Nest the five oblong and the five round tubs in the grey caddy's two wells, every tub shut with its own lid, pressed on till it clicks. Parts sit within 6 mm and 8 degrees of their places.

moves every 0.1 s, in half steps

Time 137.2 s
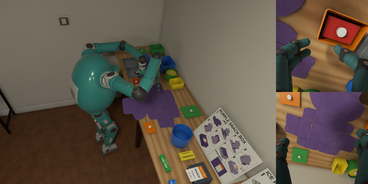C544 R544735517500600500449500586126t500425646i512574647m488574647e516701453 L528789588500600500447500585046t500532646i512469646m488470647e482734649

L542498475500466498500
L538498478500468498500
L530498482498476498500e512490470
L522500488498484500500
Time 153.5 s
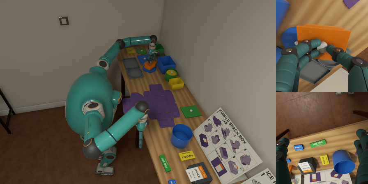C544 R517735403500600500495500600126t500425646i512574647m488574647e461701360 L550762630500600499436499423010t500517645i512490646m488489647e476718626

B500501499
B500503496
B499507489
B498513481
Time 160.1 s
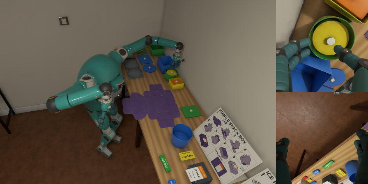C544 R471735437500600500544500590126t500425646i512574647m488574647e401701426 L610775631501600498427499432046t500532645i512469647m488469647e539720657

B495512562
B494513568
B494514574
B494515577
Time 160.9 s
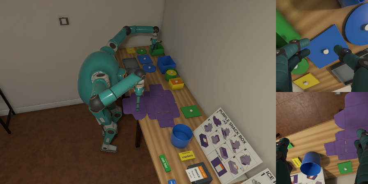C544 R515735470500600500504500600126t500425646i512574647m488574647e459701433 L564775704501600498460499408046t500532645i512469647m488469647e484720701

B494513568
B495512562
B496510554
B496508545
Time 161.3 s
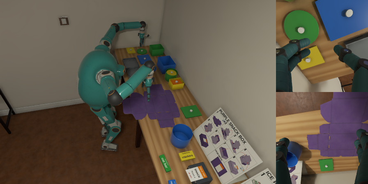C544 R532735494500600500482500598126t500425646i512574647m488574647e482701444 L528775733502600499482499402046t500532645i512469647m488469647e455720711

B497507535
B498505525
B499503515
hold
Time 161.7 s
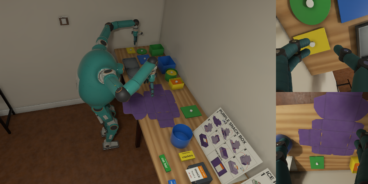C544 R537735504500600500474500597126t500425646i512574647m488574647e491701449 L513775742502600499490499401046t500532645i512469647m488469647e442720714

hold
hold
hold
hold
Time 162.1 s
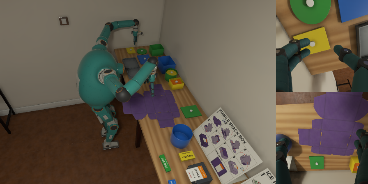C544 R537735503500600500474500597126t500425646i512574647m488574647e491701449 L513775741502600499490499401046t500532645i512469647m488469647e442720714

L492510508500492500500
L486522516500484500500
L478534526500476500500
L474540530500470500500
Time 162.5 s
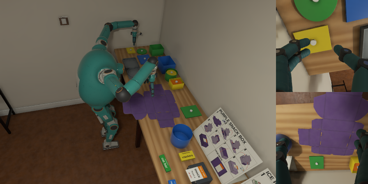C544 R537735503500600500474500597126t500425646i512574647m488574647e491701449 L510780745502600499501499400046t500532645i512469647m488469647e441721714

L472540532500470500500
L474536530500472500500
L480530522500478500500
L486520514500486500500
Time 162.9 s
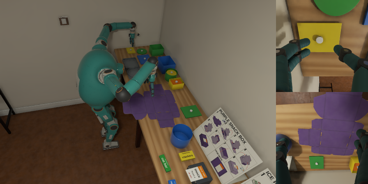C544 R537735504500600500474500597126t500425646i512574647m488574647e491701449 L505788751502600499521498402046t500532645i512469647m488469647e439723715

L492510508502492500500
hold
hold
hold
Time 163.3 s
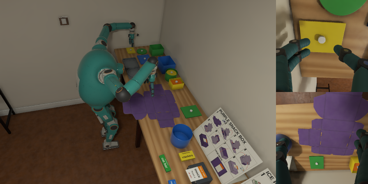C544 R537735503500600500474500597126t500425646i512574647m488574647e491701449 L504789752502600500525499403046t500532645i512469647m488469647e438724715

L496518498t500495500i500505500m500506500
L494538496
L492554494t500495500i500505500m500506500
L492558494t500495500i500505500m500506500
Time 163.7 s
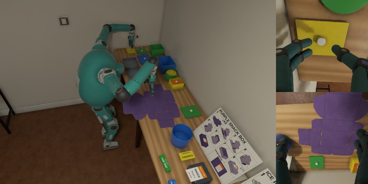C544 R537735504500600500474500597126t500425646i512574647m488574647e491701449 L503796751501600500525499403037t500527645i512474647m488474647e437726715

L496550496t500495500i500505500m500506500
L498534500t500495500i500505500m500506500
L500518500t500495500i500505500m500506500
L500508500t500495500i500505500m500506500
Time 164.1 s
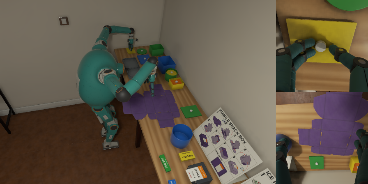C544 R537735504500600500474500597126t500425646i512574647m488574647e491701449 L502804751501600500525499403024t500521645i512479647m488481647e437729715

Lt500495500i500505500m500506500
Lt500495500i500505500m500506500
Lt500495500i500505500m500506500
Lt500501500i500505500m500506500
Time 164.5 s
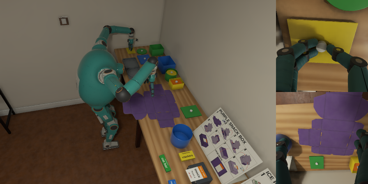C544 R537735503500600500474500597126t500425646i512574647m488574647e491701449 L502804751501600500525500403015t500517646i512484647m488485647e437729715

L500504500i500501500m500507500
Lt500493498i500504498m500505498
L502506498498500500500t500482493i500510496m500510495
Lt500473487i500517492m500516491
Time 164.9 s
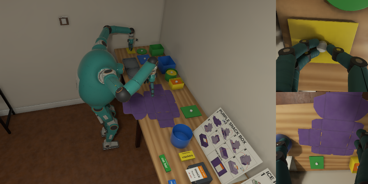C544 R537735503500600500474500597126t500425646i512574647m488574647e491701449 L502804751501600500525499403013t500517646i512487646m488488647e438729715

L500504500t500474486i500519491m500518491
Lt500475487
L500500502t500476488m500518492
L500494500
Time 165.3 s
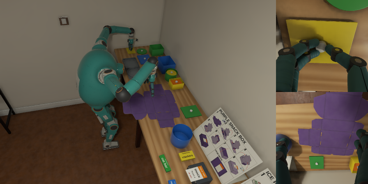C544 R537735503500600500474500597126t500425646i512574647m488574647e491701449 L502804751501600499525499403010t500515645i512487646m488488646e438729715

L502474496500502500500
L508452486500504500500
L519448460500510500500
L535456430500518500500
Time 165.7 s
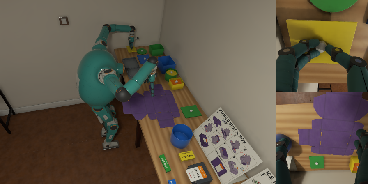C544 R537735504500600500474500597126t500425646i512574647m488574647e491701449 L505795745501600499519499402010t500514645i512487646m488488646e436725715

L543458413500524500500
L545458409500524500500e516484498
L547460409498524500500e522486496
L545460407498524500500
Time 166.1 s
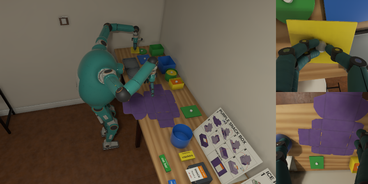C544 R537735504500600500474500597126t500425646i512574647m488574647e491700449 L514787727502600499503499400010t500514645i512487646m488488646e439722715

L545460407500524500500
L547462407500526502500
L547460411498524500500
L543462417498522500500
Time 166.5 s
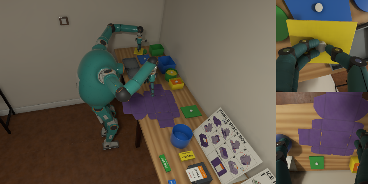C544 R537735504500600500474500597126t500425646i512574647m488574647e491700449 L524778707501600499484499401010t500514645i512487646m488488646e448722713

L533470434500518500500
L523480452500512500500
L512490476498506500500
hold
